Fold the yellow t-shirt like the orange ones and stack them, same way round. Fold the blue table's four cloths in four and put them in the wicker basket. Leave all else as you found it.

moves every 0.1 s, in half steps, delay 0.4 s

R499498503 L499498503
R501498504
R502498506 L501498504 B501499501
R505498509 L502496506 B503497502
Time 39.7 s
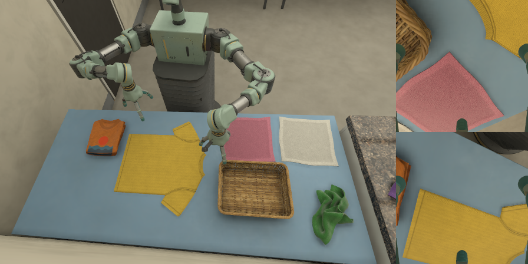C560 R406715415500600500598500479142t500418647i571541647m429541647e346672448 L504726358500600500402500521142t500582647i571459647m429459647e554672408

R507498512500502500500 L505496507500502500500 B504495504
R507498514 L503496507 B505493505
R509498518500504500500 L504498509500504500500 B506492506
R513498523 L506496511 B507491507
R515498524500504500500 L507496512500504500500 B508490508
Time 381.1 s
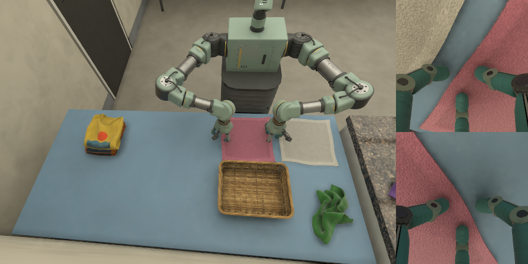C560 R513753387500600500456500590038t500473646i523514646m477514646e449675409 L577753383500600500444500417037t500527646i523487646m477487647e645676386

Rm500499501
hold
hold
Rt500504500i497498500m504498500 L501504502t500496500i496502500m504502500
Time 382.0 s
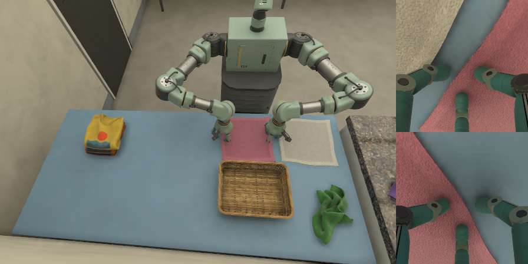C560 R513754387500600500456500590035t500475646i522513646m478512646e449675409 L577754383499600500444500417034t500525646i522488646m478487646e645677386

Rt500504500i497498500m503498500 L501504502t500496500i496502500m503502500
Rt500505500i497498500m503498500 Lt500495500i496502500m503502500
R499504503t500505500i497498500m504499500 Lt500495500i496502500m504501500
Rt500505500i496498500m504499500 L503502503t500495500i496503500m504501501
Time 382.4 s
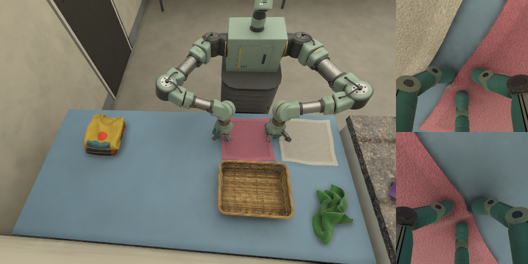C560 R513754387500600500456500590027t500479646i519511646m482510646e450675409 L577754383499600500444499417026t500521646i517490646m481490646e645677386

Rt500505500 Lt500500499i496503500m504502501
R497502503t500506500i496498501m504499501 L503504503i496503500m504502500
Rt500504499i496498500m504499500 Lt500501500i496503500m506502500
Rt500500499i496497500m505498500 Li495503500m506502499
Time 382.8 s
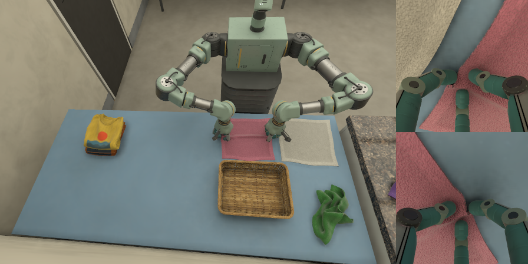C560 R513754387500600499456501590020t500482647i516509646m484508646e450675409 L576754382499600500444499417020t500518647i514492647m483491646e645677386

R496504501i495497500m506498500 Li495503500m502499500
Rt500498500i495497500 Li494503500
Ri495497499m502501499 Li494503499
Ri494496499m501502499 L503502501t500501500i493503499
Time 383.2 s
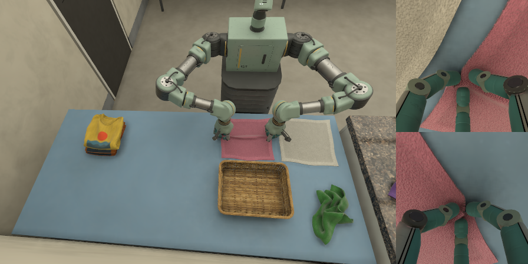C560 R513754387500600499456501590012t500487647i512507647m486507647e450675409 L576754383499600500444499417014t500518647i509495647m485493647e645677386

Ri493496499 Lt500487494i483509488m517508491
L503504501t500475486i471516473m530516478
Ri494496499m501502500 Lt500468479i464520459m539520465
Rt500511495i484491489m515494492 Lt500476483i465517462m538516467
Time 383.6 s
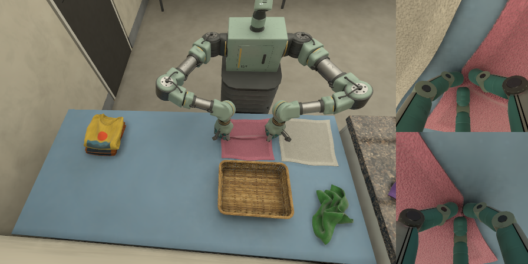C560 R513754387500600500456500590009t500485646i508505648m488504647e450675409 L576754383499600500444499417011t500518647i506497648m485493647e645677386

R499502503t500523487i472484474m529486479 Lt500477485m537516468
Rt500531479i464479459m537481466 Lt500478485
Ri464479460m535483468 L503502501
R499502503i465479461m534484469
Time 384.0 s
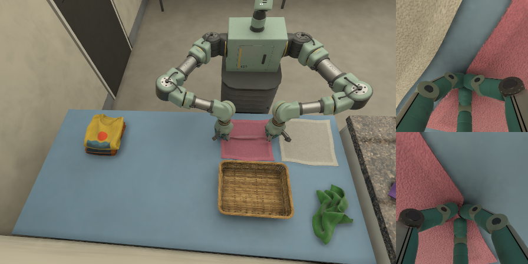C560 R513754387500600500456500590006t500486646i504502648m487505646e450675409 L577754383499600500444500417001t500509642i503501646m487498645e645677386

Rt500528480
L503504501
R499504503
hold
L503502501
R499502503
hold
L501504502
R501504502
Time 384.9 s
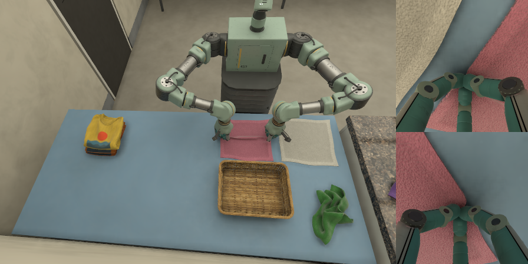C560 R513754387500600499456500590000t500489645i502502647m491502644e450676409 L577754383499600500444500417000t500508642i503500646m487497645e645677386

hold
L499504503
R501502502
hold
R503504501 L499502503
hold
R503504503 L497504503
hold
R501502504 L499502503
hold
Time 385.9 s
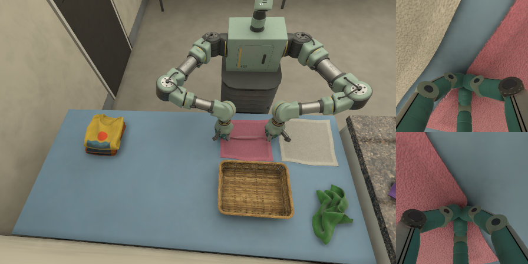C560 R514754387500600499456500590000t500489645i502502647m491502644e450676409 L576754383499600500444500417000t500508642i503500646m487497645e644677386

hold
L501504502
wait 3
R501494504 L499494503
R501484504 L499484503
R502470506 L500470504
R503460507 L498458505
R502452510 L498450507
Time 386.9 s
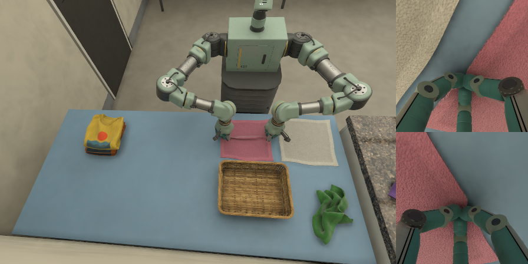C560 R514754387500600499456500590000t500489645i502502647m491502644e450676409 L576754383500600500444500417000t500508642i503500646m488497645e644677386

R502450510 L498450507
R503454507 L500454506
R502462506 L500462504
R502476506 L499474503
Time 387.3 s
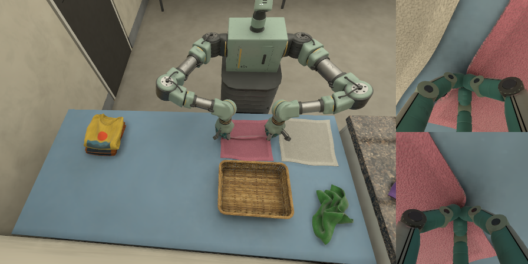C560 R514751387500600500456500590000t500490645i502502647m491502644e450674409 L576751383500600500444500417000t500508642i503500646m487497645e644675386

R501486504
hold
L501496502
hold
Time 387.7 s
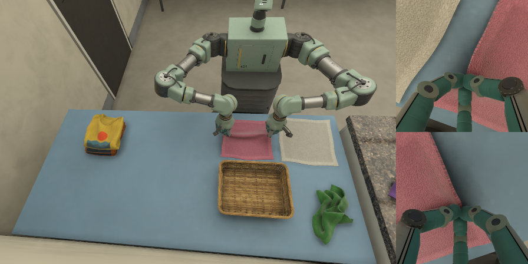C560 R514745388500600500456500590000t500490645i502502647m491502644e450669410 L576745384500600500444500417000t500508642i503500646m487497645e645671387

hold
R501486504 L501488504
R500474506 L500476506
R501460508 L501462508
R500452513 L502452512
R502446516 L502446516
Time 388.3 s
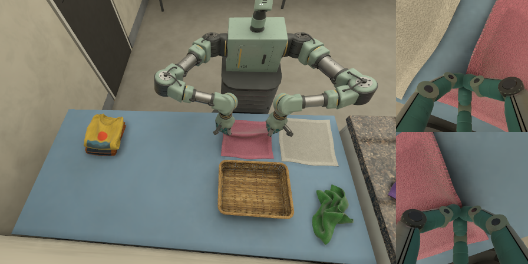C560 R515743388500600500456500590000t500490645i502502647m491502644e450668410 L576742384500600500444500417000t500508642i503500646m487497645e645670387

R501442521502500499500 L503442520
R503440525 L503440525
R503442531 L504442528499498498500
R503444535 L504444533
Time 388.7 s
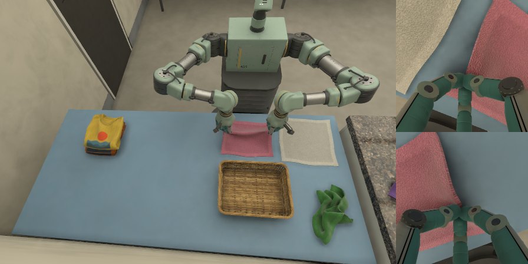C560 R515738389500600500456500590000t500490645i502502647m491502644e449665411 L576738384500600500444500417000t500508642i503500646m487497645e645667387

R503448542 L504448539
R504452545 L504452544502500499500
R504456550 L503456548
R504460550 L504460550
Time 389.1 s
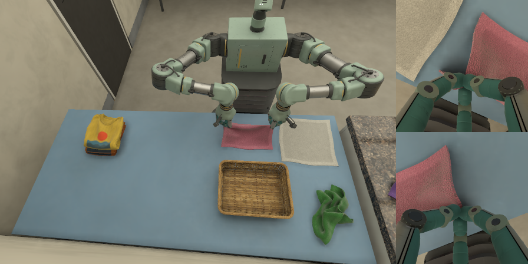C560 R515730392500600500456500590000t500490645i502502647m491502644e449660413 L576730387500600500444500417000t500508642i503500646m487497645e646661389

R504466550 L504466550
R504472545 L504472545
R504480539 L503478537
R504486526 L504486526
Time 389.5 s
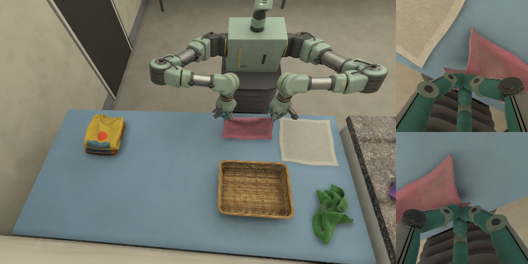C560 R516721399500600500456500590000t500490645i502502647m491502644e448655415 L577721394500600500445500417000t500508642i503500646m487497645e646656391

R501492515
hold
hold
hold
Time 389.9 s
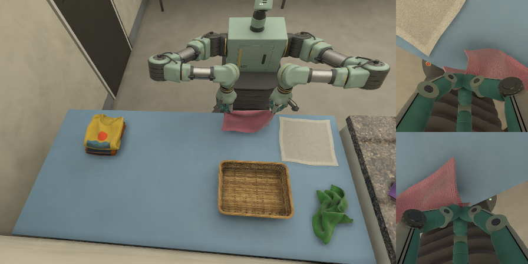C560 R516717406500600500456500590000t500490645i502502647m491502644e447653416 L577717401500600500445500417000t500508642i503500646m487497645e646653392

hold
hold
hold
hold
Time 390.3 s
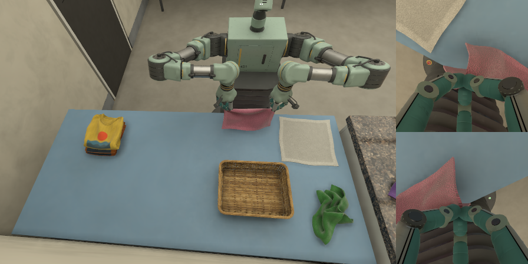C560 R516716408500600500456500590000t500490645i502502647m491502644e447652417 L578716402500600500445501417000t500508642i503500646m487497645e646653392

hold
hold
hold
hold
